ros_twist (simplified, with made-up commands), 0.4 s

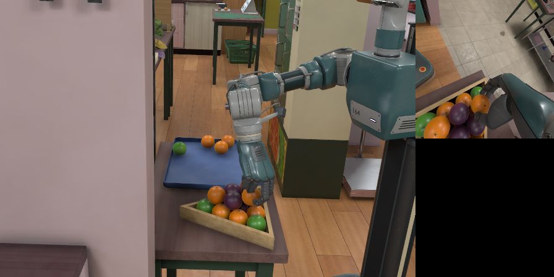R 506 136 874, 5 -31 -95, -17 93 -32, 37, tips 15 19 124, 24 71 126, 7 72 125, -10 43 56, -22 42 51. Camera 973 1044 1419, -33 -87 -37, -94 34 3

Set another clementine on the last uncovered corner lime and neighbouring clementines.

twist: {linear: {x: 0.002, y: 0.002, z: -0.054}, angular: {x: 0.00, y: 0.00, z: 0.00}}
gripper: {position: 0.022}
thumb: {thumb_x: 0.000, thumb_y: 0.000, thumb_z: 0.000}
index: {index_x: 0.000, index_y: 0.000, index_z: 0.000}
middle: {middle_x: 0.000, middle_y: 0.000, middle_z: 0.000}
ring: {ring_x: 0.000, ring_y: 0.000, ring_z: 0.000}
little: {little_x: 0.000, little_y: 0.000, little_z: 0.000}
